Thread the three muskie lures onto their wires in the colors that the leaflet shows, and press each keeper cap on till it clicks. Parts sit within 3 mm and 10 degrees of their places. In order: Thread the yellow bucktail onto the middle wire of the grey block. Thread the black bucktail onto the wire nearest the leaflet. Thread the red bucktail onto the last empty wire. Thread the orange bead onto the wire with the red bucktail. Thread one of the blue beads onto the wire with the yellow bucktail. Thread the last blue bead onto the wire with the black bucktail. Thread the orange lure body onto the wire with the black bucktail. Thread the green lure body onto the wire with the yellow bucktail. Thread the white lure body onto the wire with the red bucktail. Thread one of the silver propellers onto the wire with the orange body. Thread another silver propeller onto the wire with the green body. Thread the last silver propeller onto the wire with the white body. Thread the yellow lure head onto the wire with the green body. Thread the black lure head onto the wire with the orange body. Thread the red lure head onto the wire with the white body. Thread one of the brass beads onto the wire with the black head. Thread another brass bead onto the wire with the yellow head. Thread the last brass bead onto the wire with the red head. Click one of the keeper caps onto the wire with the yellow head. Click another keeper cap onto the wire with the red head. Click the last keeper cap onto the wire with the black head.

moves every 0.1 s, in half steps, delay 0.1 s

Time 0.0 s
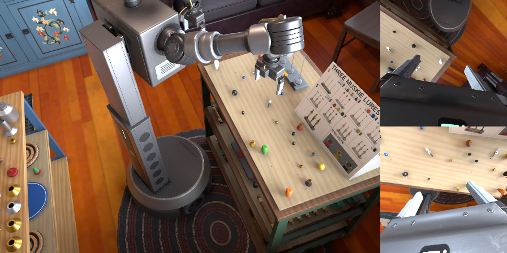C553 R560776503501600500563500423110e557670453 L484758576500600500436500577110e466657626

hold
B498500496
B494500485
B488500470
R496498495 B481501455
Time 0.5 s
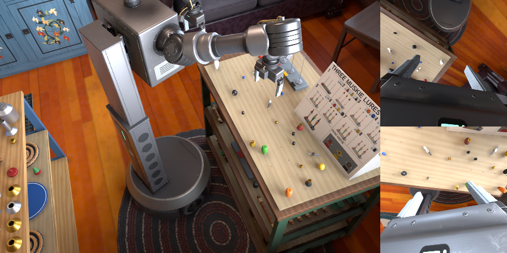C553 R558776496500600500560500420110e552670447 L484758573500600500440500580110e468657623

R495498491 B476501443
B472502433
R496498495 L496498495 B470502428
B468502425
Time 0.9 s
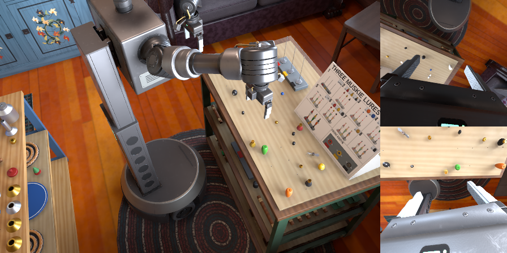C553 R540776464500600500544500410110e525670417 L482758553500600500456500590110e476657606

B468502427
B469502427
B472502434
B476501443
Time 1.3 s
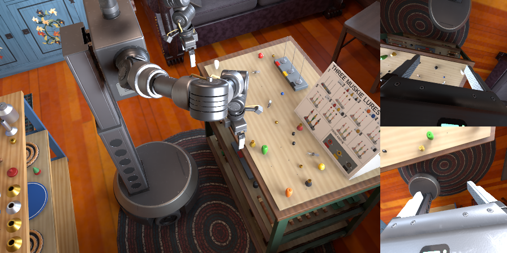C553 R513776434501600500525500403110e489670391 L475758532500600500475500597110e480657586

B481501456
B487501469
R504500507 B494500485
R506500506 L504502507 B500500493
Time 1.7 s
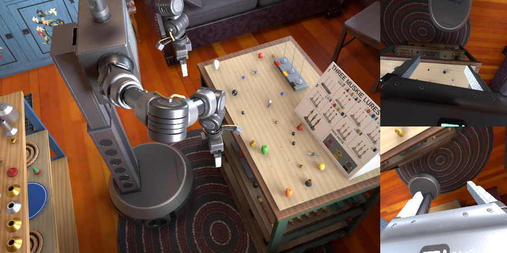C553 R499776422501600500515500401110e471670381 L470758524500600500484500599110e481657576

B504500489
B508500477
B513500465
R496502495 L498498494 B517500454
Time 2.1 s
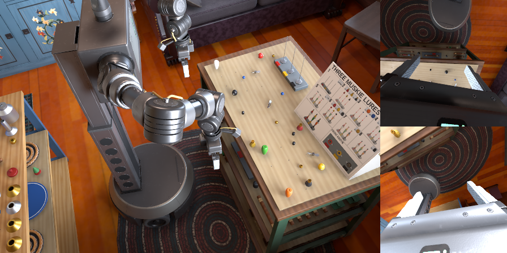C553 R496776415501600500508500400110e467669378 L475758519500600500492500600110e487657572

B519499445
R501502498 L501500498 B522499437
B525499430
B527499426
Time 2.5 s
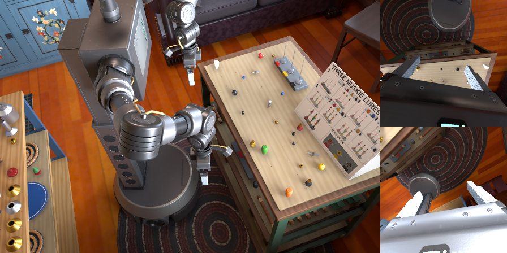C553 R487776401501600500492500400110e451670368 L483758506500600500507500600110e505657555

B528498420
R498500499 L499500498 B530498416
B530498415
B530498416
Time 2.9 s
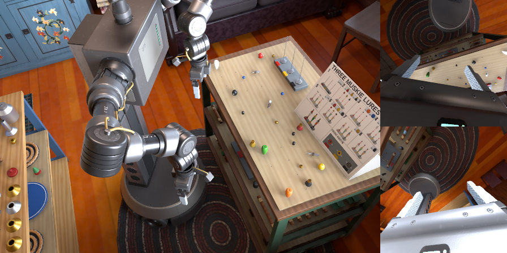C553 R470776382500600500469500405110e427670358 L491758486500600500530500595110e523657528

L500500500 B529498418
B527498424
B525498428
B523498435
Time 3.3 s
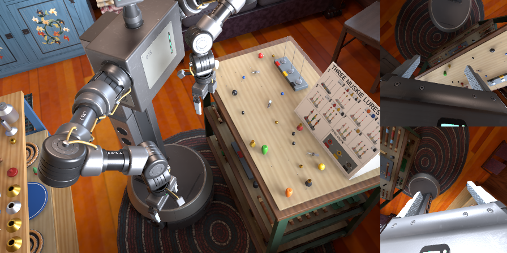C553 R450776369500600500449500414110e403670355 L493758465500600500551500586110e534657500

B520499443
B517499454
R502498501 B513499464
B510499474
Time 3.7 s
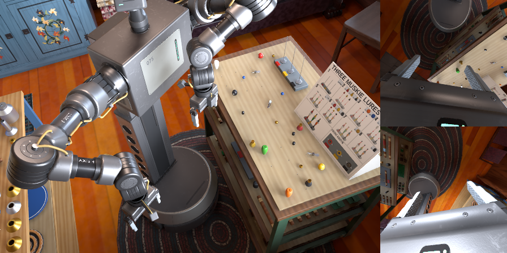C553 R436776362500600500437500422110e387670356 L492758452500600500563500578110e538657480

R503498503 B505500486
L502498506
hold
hold
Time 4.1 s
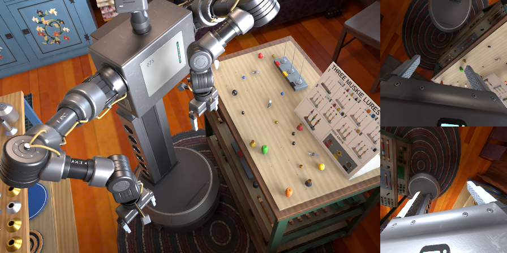C553 R434776362500600500435500424110e385670356 L492758450500600500565500576110e539657477

L500500500
hold
hold
hold
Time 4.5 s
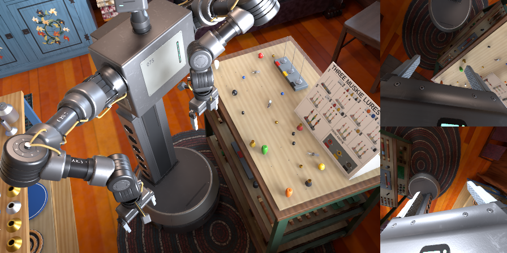C553 R434776362500600500435500424110e385670356 L492758450500600500565500576110e539657477

hold
hold
R500508500e500510500 L500508500e500510500
R500524500e500524500 L500524500e500524500
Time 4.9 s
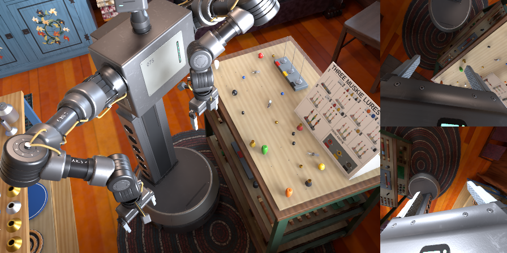C553 R434776362500600499435500424110e385670356 L492759450500600500564500576110e539657477

R500538500e500538500 L500538500e500538500
R500540500e500540500 L500538500e501538502
R500528500e498530501 L500528500e501530502
R501512502 L501514502e501514502
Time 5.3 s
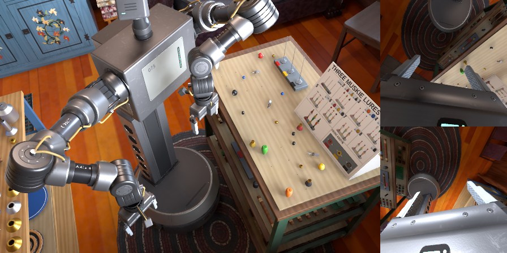C553 R434784362500600500435500424110e385678356 L492766450500600500565500576110e539665477

hold
L501500502
hold
hold
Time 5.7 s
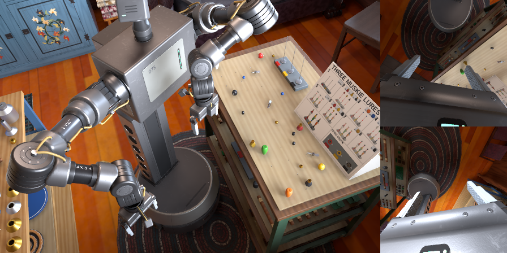C553 R434784362500600500435500424110e385678357 L492766450500600500564500576110e539665477

L507510504501492502460
L517518509501482504460
L527528513502470506460
L534534515500464508460
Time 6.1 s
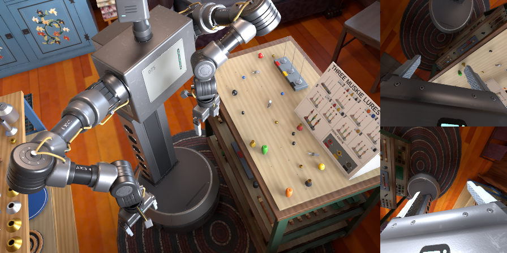C553 R434784362500600500435500424110e385678356 L495770451498600501555501583093e543669478

L536538516500462508460
L534536515500462508460
L532536515500462508468
L534536515500462508500
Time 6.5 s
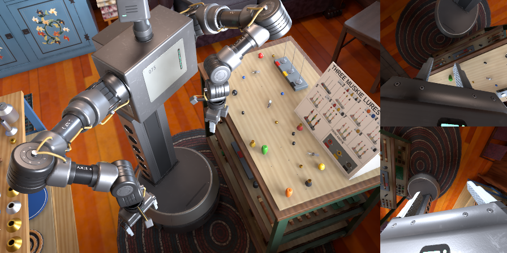C553 R434784362500600500435500424110e385678356 L502777454491600500530503595036e554677483

L534536517500462508500
L536536516500462508500e540534534
L534538515500462508500e540534536
L533536513500462506500
